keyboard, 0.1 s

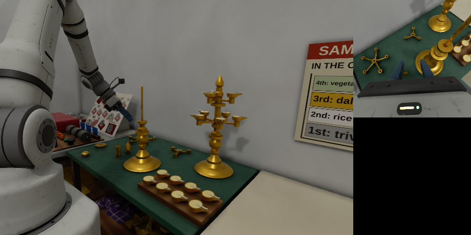R -209 177 846, 63 75 18, 28 -1 -96, 44. Camera 369, 1 20 98, 100 -3 0

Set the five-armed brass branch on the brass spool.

> d1 f10 w21 e1
